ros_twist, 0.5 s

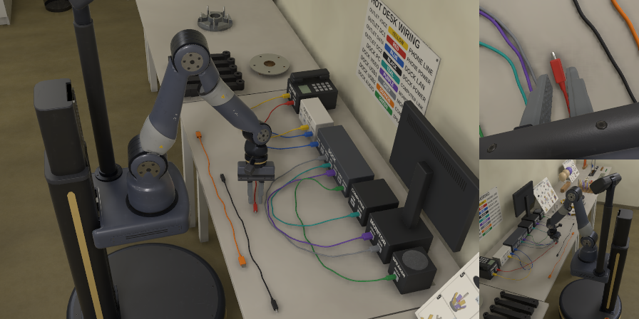R 368 -98 34, -7 -30 -95, -97 24 0, 19. Base. Camera -38 -1305 1280, 21 73 -65, 96 -26 2

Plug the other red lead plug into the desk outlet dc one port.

twist: {linear: {x: -0.001, y: -0.010, z: -0.033}, angular: {x: 0.00, y: 0.00, z: 0.00}}
gripper: {position: 0.019}
cmd_vel: {linear: {x: 0.000, y: 0.000}, angular: {z: 0.000}}
